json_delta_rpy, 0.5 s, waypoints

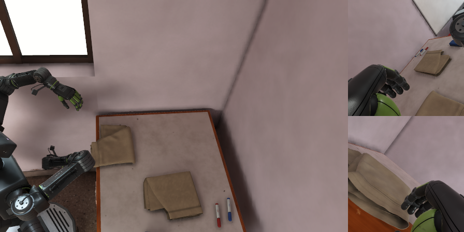R 425 -20 38, 53 -18 -83, 78 -28 56, 37, tips 15 21 124, 21 73 125, 4 73 125, -13 73 122, -27 75 109. L 460 115 381, 16 -30 -94, -46 82 -35, 55, tips 15 -12 125, 21 -81 126, 4 -82 125, -12 -82 122, -28 -84 109. Base. Camera 63 -943 1673, 48 42 -77, 76 -64 13

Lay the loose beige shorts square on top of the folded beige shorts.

{"right": {"position": {"x": -12.7, "y": 3.0, "z": 19.5}, "rotation": {"roll": 1.7, "pitch": 4.7, "yaw": 1.5}, "grip": 0.38, "thumb": {"thumb_x": 0.0, "thumb_y": 0.1, "thumb_z": 0.0}, "index": {"index_x": 0.0, "index_y": 0.0, "index_z": 0.2}, "middle": {"middle_x": 0.0, "middle_y": 0.3, "middle_z": 0.1}, "ring": {"ring_x": -0.1, "ring_y": -0.5, "ring_z": -0.1}, "little": {"little_x": 0.0, "little_y": 0.1, "little_z": 0.0}}, "left": {"position": {"x": 0.1, "y": 0.0, "z": -0.1}, "rotation": {"roll": 0.1, "pitch": 0.1, "yaw": 0.0}, "thumb": {"thumb_x": 0.0, "thumb_y": 0.7, "thumb_z": 0.1}, "index": {"index_x": 0.0, "index_y": 0.2, "index_z": 0.0}, "middle": {"middle_x": 0.2, "middle_y": 0.6, "middle_z": -0.4}, "little": {"little_x": 0.2, "little_y": -0.4, "little_z": -0.1}}, "base": {"forward": -0.1, "left": 0.0, "turn_left": 0.0}}
